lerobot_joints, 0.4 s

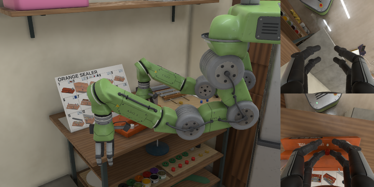R joints -13 -19 78 53 118 149 63, 474 -106 93, -1 -1 -100, 36 93 -2, 25, tips 18 -21 146, 18 20 147, -18 13 148, -18 -13 148. L joints 25 -27 91 54 106 164 16, 423 361 143, 0 0 -100, -43 90 0, 35, tips 18 25 147, 18 -25 147, -18 -25 147, -18 25 147. Torso joints 688. Base. Camera -12 1027 716, 38 -84 -38, -91 -41 -1
{"right_j1.pos": -13.3, "right_j2.pos": -18.9, "right_j3.pos": 78.4, "right_j4.pos": 53.1, "right_j5.pos": 118.3, "right_j6.pos": 149.0, "right_j7.pos": 63.0, "right_grip.pos": 20, "right_thumb_x.pos": 18.4, "right_thumb_y.pos": -20.5, "right_thumb_z.pos": 146.5, "right_index_x.pos": 18.4, "right_index_y.pos": 20.2, "right_index_z.pos": 146.6, "right_middle_x.pos": -18.4, "right_middle_y.pos": 13.2, "right_middle_z.pos": 147.7, "right_ring_x.pos": -18.4, "right_ring_y.pos": -13.4, "right_ring_z.pos": 147.7, "left_j1.pos": 25.3, "left_j2.pos": -26.8, "left_j3.pos": 91.2, "left_j4.pos": 53.7, "left_j5.pos": 105.6, "left_j6.pos": 163.9, "left_j7.pos": 15.7, "left_grip.pos": 27, "left_thumb_x.pos": 18.4, "left_thumb_y.pos": 25.4, "left_thumb_z.pos": 146.6, "left_index_x.pos": 18.4, "left_index_y.pos": -25.2, "left_index_z.pos": 146.8, "left_middle_x.pos": -18.4, "left_middle_y.pos": -25.2, "left_middle_z.pos": 146.8, "left_ring_x.pos": -18.4, "left_ring_y.pos": 25.3, "left_ring_z.pos": 146.8, "t1.pos": 687.7, "forward.pos": 0.0, "left.pos": 0.0, "turn_left.pos": 0.0}

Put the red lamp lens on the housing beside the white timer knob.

{"right_j1.pos": -13.2, "right_j2.pos": -18.1, "right_j3.pos": 74.0, "right_j4.pos": 55.9, "right_j5.pos": 121.6, "right_j6.pos": 145.9, "right_j7.pos": 65.6, "right_grip.pos": 20, "right_thumb_x.pos": 18.4, "right_thumb_y.pos": -20.8, "right_thumb_z.pos": 146.5, "right_index_x.pos": 18.4, "right_index_y.pos": 20.8, "right_index_z.pos": 146.6, "right_middle_x.pos": -18.4, "right_middle_y.pos": -1.4, "right_middle_z.pos": 141.6, "right_ring_x.pos": -18.4, "right_ring_y.pos": 1.3, "right_ring_z.pos": 141.5, "left_j1.pos": 25.4, "left_j2.pos": -26.9, "left_j3.pos": 91.4, "left_j4.pos": 53.6, "left_j5.pos": 105.7, "left_j6.pos": 163.8, "left_j7.pos": 15.8, "left_grip.pos": 28, "left_thumb_x.pos": 18.4, "left_thumb_y.pos": 26.0, "left_thumb_z.pos": 146.7, "left_index_x.pos": 18.4, "left_index_y.pos": -25.6, "left_index_z.pos": 146.9, "left_middle_x.pos": -18.4, "left_middle_y.pos": -25.6, "left_middle_z.pos": 146.9, "left_ring_x.pos": -18.4, "left_ring_y.pos": 25.6, "left_ring_z.pos": 146.9, "t1.pos": 687.6, "forward.pos": -0.1, "left.pos": -0.2, "turn_left.pos": 0.0}
